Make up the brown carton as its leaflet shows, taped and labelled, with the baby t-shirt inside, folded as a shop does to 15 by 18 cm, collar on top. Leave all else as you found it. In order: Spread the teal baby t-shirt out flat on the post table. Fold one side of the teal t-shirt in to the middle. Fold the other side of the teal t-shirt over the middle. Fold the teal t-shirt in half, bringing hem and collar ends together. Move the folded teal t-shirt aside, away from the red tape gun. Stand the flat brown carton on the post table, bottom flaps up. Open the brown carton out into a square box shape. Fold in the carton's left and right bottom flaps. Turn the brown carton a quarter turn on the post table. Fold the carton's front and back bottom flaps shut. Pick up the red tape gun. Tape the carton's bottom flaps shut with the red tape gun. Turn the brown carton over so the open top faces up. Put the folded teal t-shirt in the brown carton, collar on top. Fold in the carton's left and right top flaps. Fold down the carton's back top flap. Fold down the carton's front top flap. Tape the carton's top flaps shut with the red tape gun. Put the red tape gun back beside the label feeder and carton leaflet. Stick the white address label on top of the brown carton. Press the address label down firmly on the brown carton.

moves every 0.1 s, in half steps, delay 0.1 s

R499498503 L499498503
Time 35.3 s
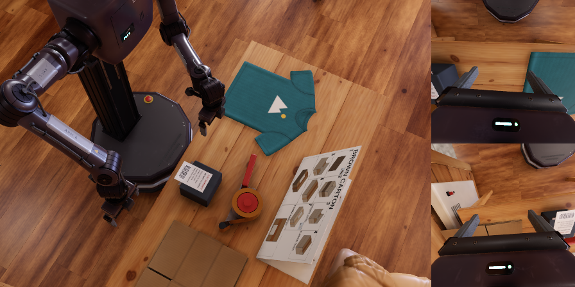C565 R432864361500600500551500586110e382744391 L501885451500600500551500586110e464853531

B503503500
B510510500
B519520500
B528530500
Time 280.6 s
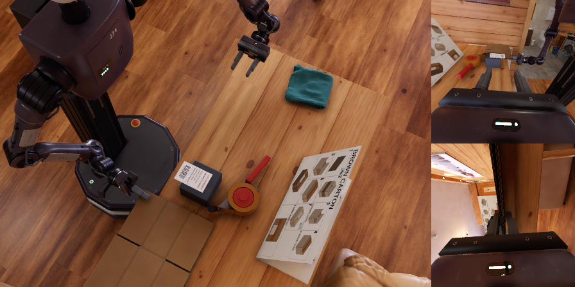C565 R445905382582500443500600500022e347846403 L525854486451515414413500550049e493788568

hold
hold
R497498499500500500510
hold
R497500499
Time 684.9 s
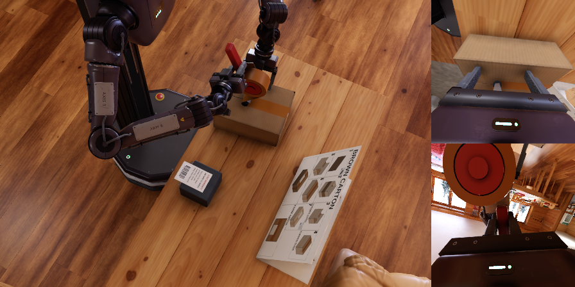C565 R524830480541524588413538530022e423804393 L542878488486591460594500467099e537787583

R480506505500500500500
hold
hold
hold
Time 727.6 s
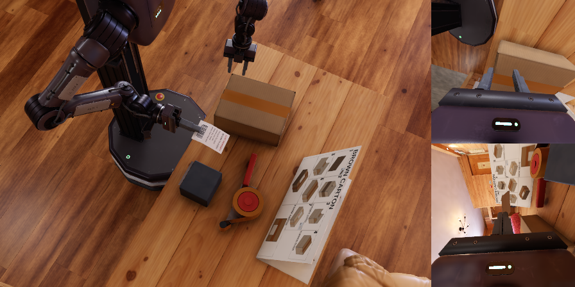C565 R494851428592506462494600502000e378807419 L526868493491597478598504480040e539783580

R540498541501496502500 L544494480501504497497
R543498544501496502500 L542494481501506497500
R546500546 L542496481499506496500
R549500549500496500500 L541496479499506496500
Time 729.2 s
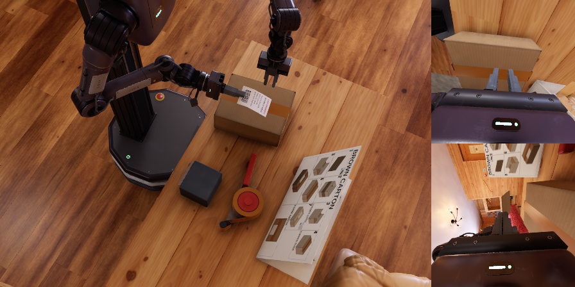C565 R530851460595510469490599503000e400834444 L554865480493598480595501469020e542778563

hold
hold
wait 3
R497500499
L498498501
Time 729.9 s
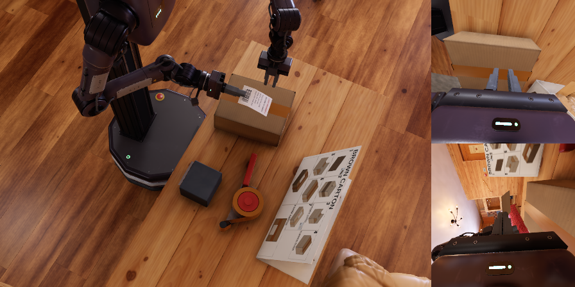C565 R530851460595510469490599503000e400834444 L554865480493598480595500469020e542778563

hold
hold
R497500499501500502500
R497502499501500504500
R500506500502500506500
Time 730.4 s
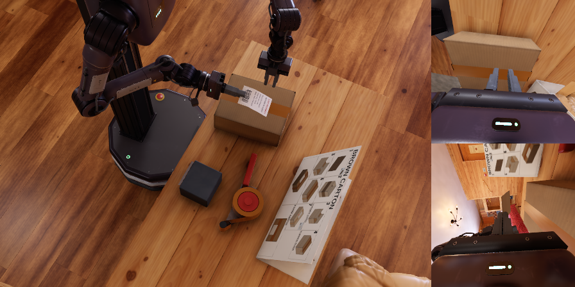C565 R530852460595511470489599503000e400834444 L554865480493598480595500469020e542778563

R500508500503500508500
R500510500504500511500
R500514500505500513500
R500516500505500513500
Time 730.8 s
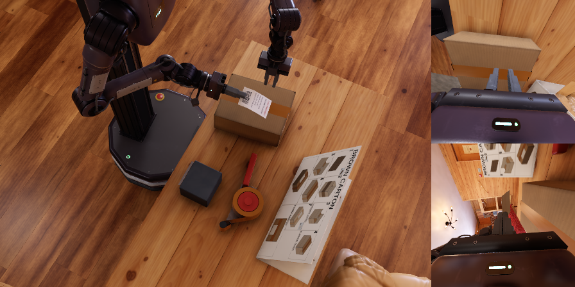C565 R530854460593519470482598505000e400834445 L554865480493598480595500469020e542778563

R500516500505500513500
R499516498505500515500
R501516497505500515500
R501516497504500511500
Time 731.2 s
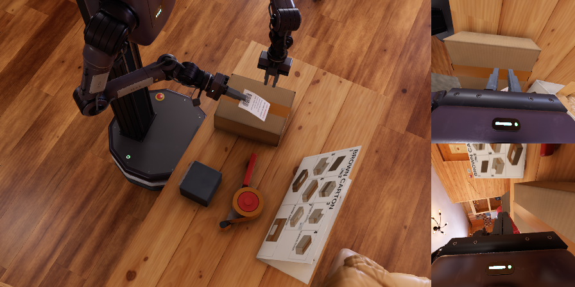C565 R531857460591529471473596509000e401834445 L554865480493598480595500469020e542778563

R500516500503500509500e511504494
R498516501503500508500
R497514499502500506500
R497512499
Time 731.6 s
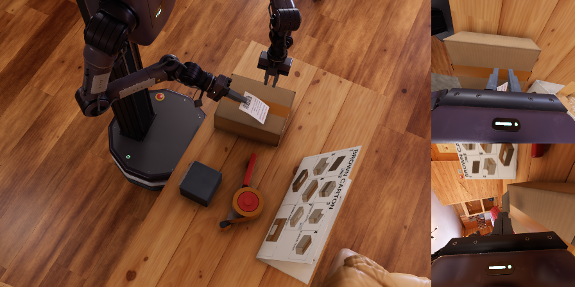C565 R531862459589537472465593511000e402835445 L554865480493598480595500469020e542778563

R498510501
R499508503
R499508503
R496510501
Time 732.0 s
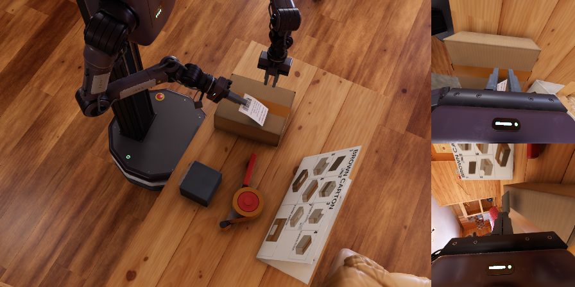C565 R531864459588537472464593512000e403835445 L554865480493598480595500469020e542778563

R496510501
R496510501
R494510502 L498498501500500500497
R492510503 L497500499
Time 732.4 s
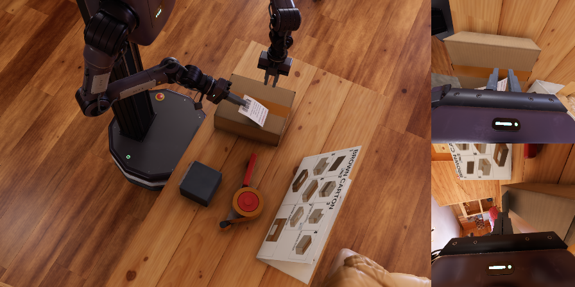C565 R531866459588538472464593512000e403835445 L554865480493598480595500469020e542778563

R491512503 L496500495
R490512501 L495502491501500497496
R490510501 L494502489501500497496
R492510503 L493504486502500499500
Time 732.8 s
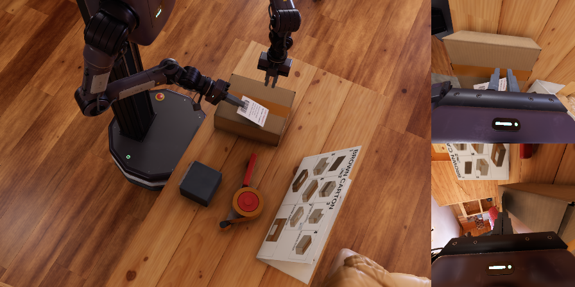C565 R529869460588538472464593512000e401834445 L553866478494598481595500469013e542778561

R494510502 L492504484502500499497
R494510502 L492506482502500499500
R494510502 L492506482504500499500
R494508502 L492506482504500499500
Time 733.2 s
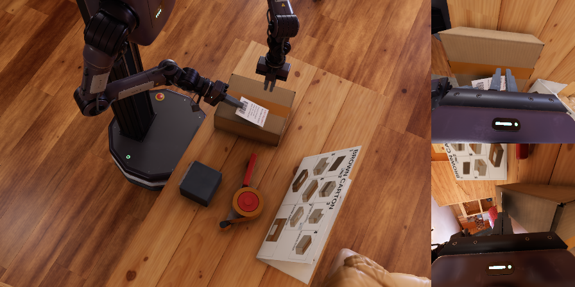C565 R528872460588538472464593512000e401834445 L552867475494598483595500469010e542779555

R496508501 L492504482
R496508501 L492504482502500499500
R496506501 L492504484503500497497
R496504501 L493504486
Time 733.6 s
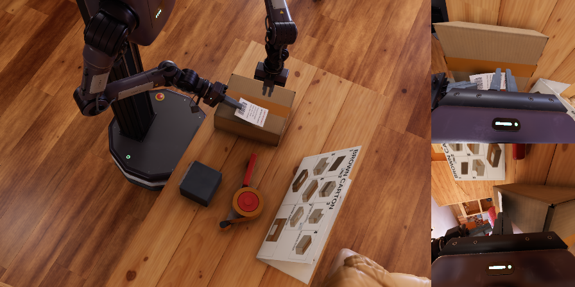C565 R528874460588537472464593512000e401834446 L551868470495599485595500469010e541780550

R498504501 L494504487502500499490
R498504501 L497502492
L496500495
hold
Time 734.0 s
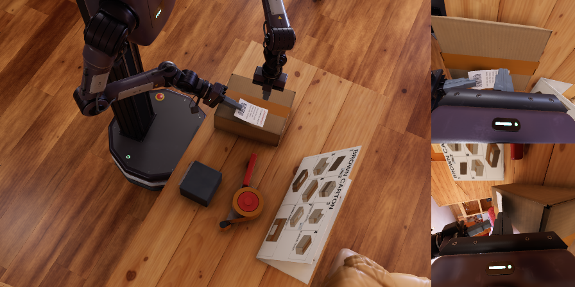C565 R527875460588538472464593512000e401834446 L550869468496599486595500469000e540780547

hold
hold
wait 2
L497500499502500499500
L496502495
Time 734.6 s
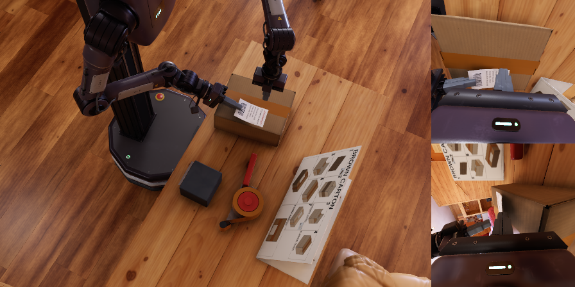C565 R527875460588538472464593512000e401834446 L550870467496599487595500469000e540780546

L494502487502500499500
L490504482502500499500
L490506478504500499500
L490508476504500499500
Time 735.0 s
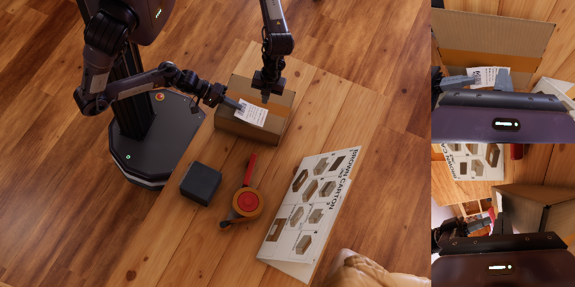C565 R527875460588538472464593512000e401834446 L548871463496599489595500469000e539781541

L490508476503500497500
L490508476503500497500
L490510478504500499500
L489510481504500499500
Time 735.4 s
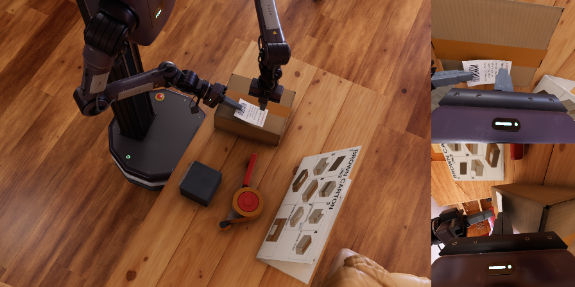C565 R527875460588538472464593512000e401834446 L547873458497600491595500469000e536781533

L493508486
L495508491502500499500
L496510495
L497510499
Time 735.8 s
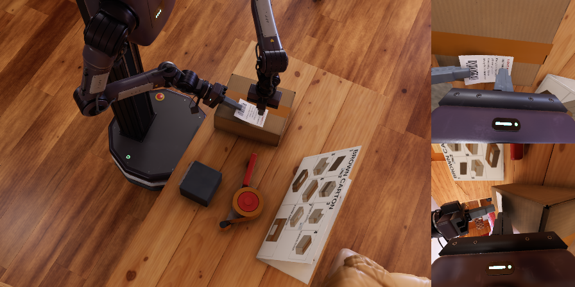C565 R527875460588538472464593512000e401834446 L545875455498600493595500469000e534782529

L498510501
L498510501
L498508501
L498506501
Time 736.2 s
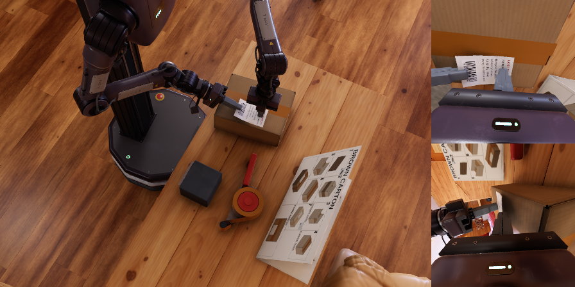C565 R527875460588538472464593512000e401834446 L545878455498600493595500469000e532784527

hold
hold
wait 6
L499502503
hold
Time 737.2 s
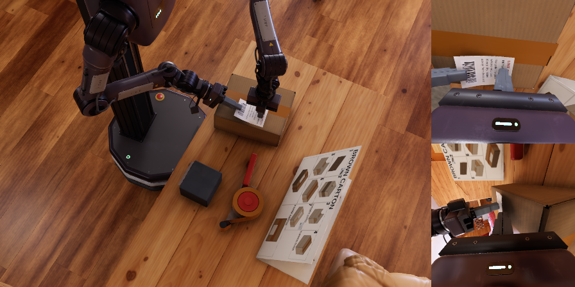C565 R527875460588538472464593512000e401834446 L546879455498600493595500469000e532784527

L499502503
L499502503
hold
hold
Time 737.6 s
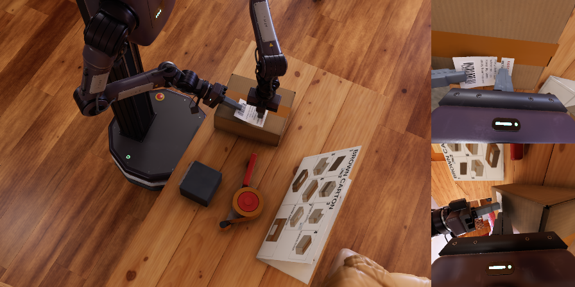C565 R527875460588537472464593512000e401834446 L546879455498600493595500469000e532784527

L499502503
hold
L499504503
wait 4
R499500503500500500513
hold
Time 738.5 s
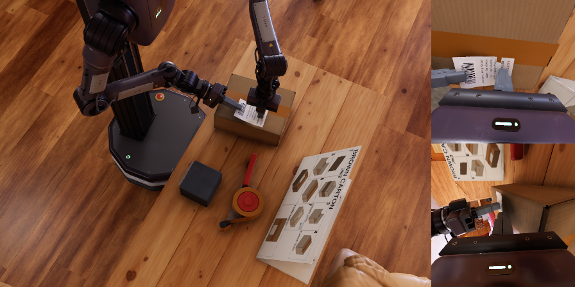C565 R527875460588538472464593512000e401834446 L546879455498600493595500469000e532784527

hold
hold
R499498503
hold
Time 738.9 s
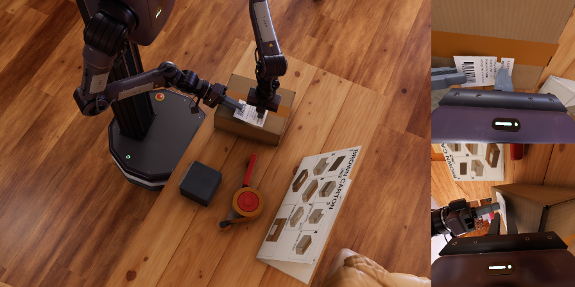C565 R528875460588537472464593512013e401834446 L546879455498600493595500469000e532784527

hold
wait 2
R498498501
R494498502
R491498505
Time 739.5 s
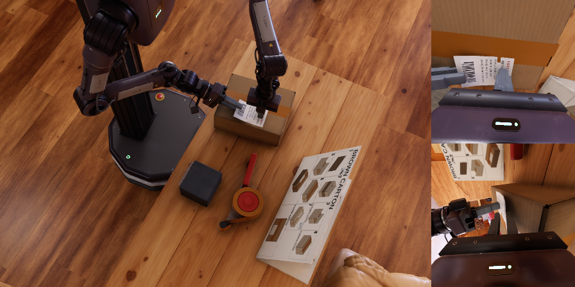C565 R527875460588538472464593512013e401834446 L546879455498600493595500469000e532784527

R489498506
R487498505
R485498505
R484498508
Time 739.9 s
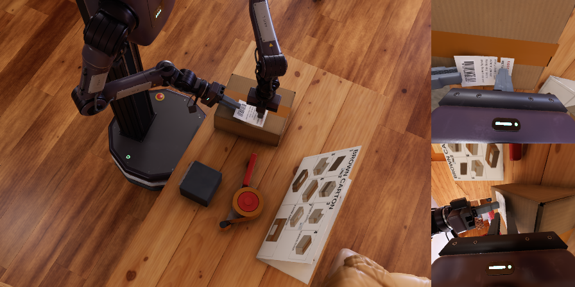C565 R525875461588538472464593512013e399833445 L546879455498600493595500469000e532784527

R482498508
R482496508
R483496506500500500504
R483494506
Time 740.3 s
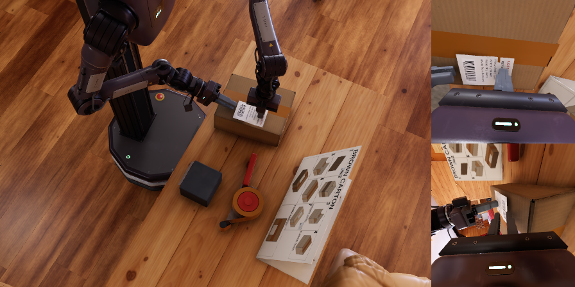C565 R521874462588538472464593512013e396832445 L546879455498600493595500469000e532784527

R480492505499500498507
R478490503
R476488504500500500511
R476484504
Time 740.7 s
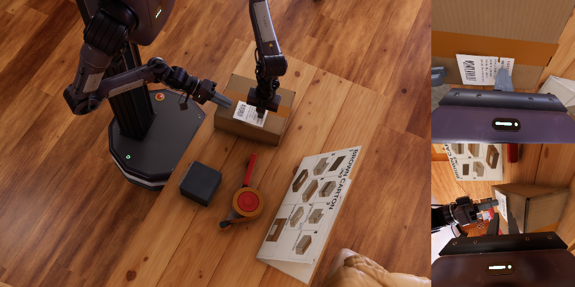C565 R517872463589537472465593512024e393830444 L546879455498600493595500469000e532784527

R475484502500500500503
R473486503
R473486501500500500509
R471486497
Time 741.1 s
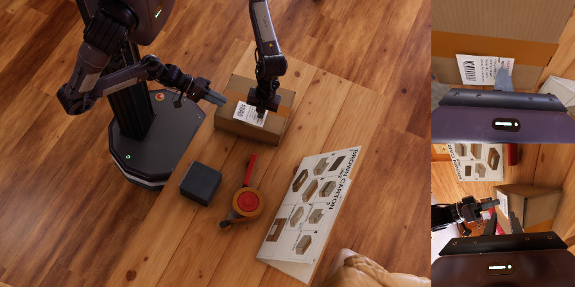C565 R511869463588537472464593512034e388828443 L546879455498600493595500469000e532784527

R469488496500498500509
R466488495501498502500
R463488490499496504509
R459490487500496506500
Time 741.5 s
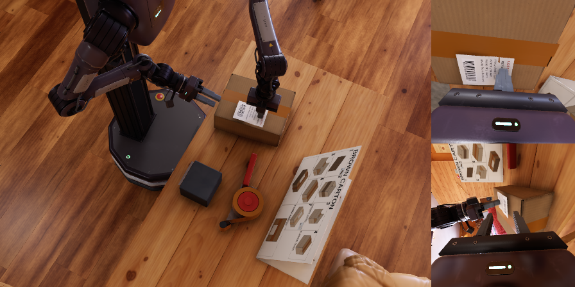C565 R504867462588539473463592512052e383822437 L546879455498600493595500469000e532784527

R457490485502496506509
R456490484502494506500
R456490484502494506509
R459490485500494506500
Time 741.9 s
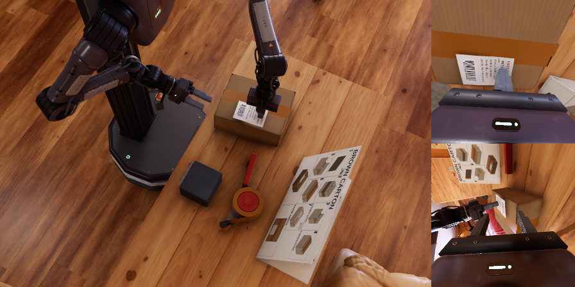C565 R495865458587543478458590511070e378813428 L546879455498600493595500469000e532784527

R461490484500494506509
R463492485502494506500
R466494487501494504509
R471494489499496504500
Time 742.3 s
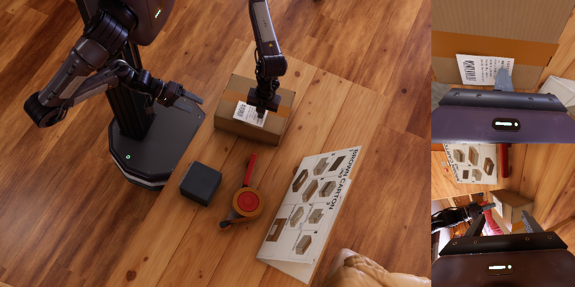C565 R486863454586547482454588510088e376803417 L546879455498600493595500469000e532784527

R476494491499496504509
R483496493
R490496495501498502500
R494498500
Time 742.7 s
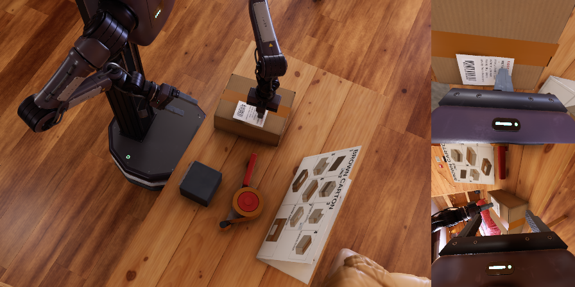C565 R481862452586549485451587509099e376798412 L546879455498600493595500469000e532784527

hold
hold
hold
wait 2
R501500504
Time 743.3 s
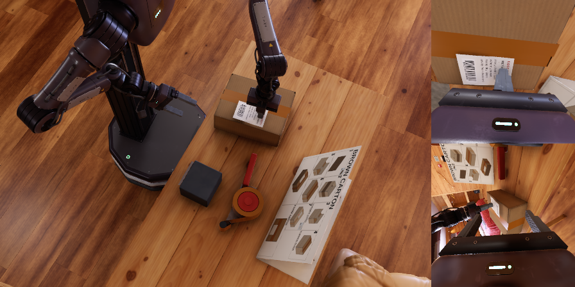C565 R481862452585550485451587509099e376797412 L546879455498600493595500469000e532784527

hold
hold
hold
L499498503
L497494503
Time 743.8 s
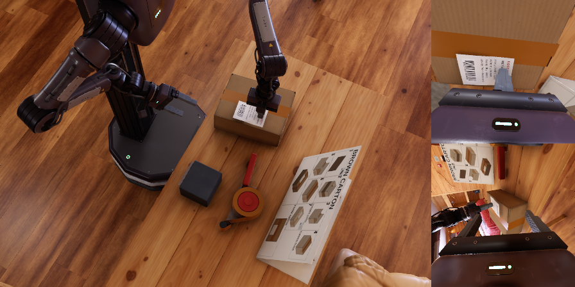C565 R481862452585550485451587509099e376798412 L546879455498600493595500469000e532784527

L497490503
L496486506
L496486506
L494488506
